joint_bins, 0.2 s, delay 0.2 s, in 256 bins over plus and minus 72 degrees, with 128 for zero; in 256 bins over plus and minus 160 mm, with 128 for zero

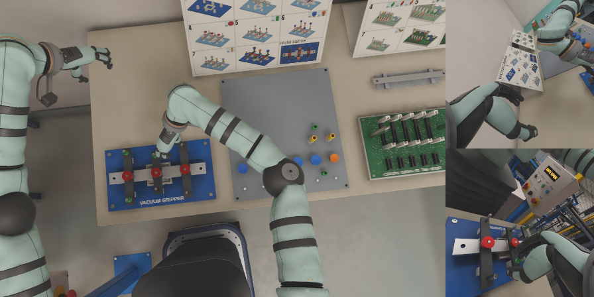R joints 76 24 -60 60 140 -104 -51, 490 -5 112, 1 0 -100, -64 77 -1, 25, tips 13 21 104, 20 58 105, 6 58 105. L joints 91 31 -43 36 118 -95 -12, 662 124 296, 0 0 -100, -49 87 0, 50, tips 13 -8 105, 20 -71 106, 5 -71 106. Torso joints 297. Base. Camera 308 -125 1042, 17 -2 -99, -15 -99 0

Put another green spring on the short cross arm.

122 141 131 136 128 129 128 80 128 128 128 128 128 128 128 128 128 128 128 128 128 128 128 128 158 128 128 128 128 128 128 128 128 128 128 128 128 128
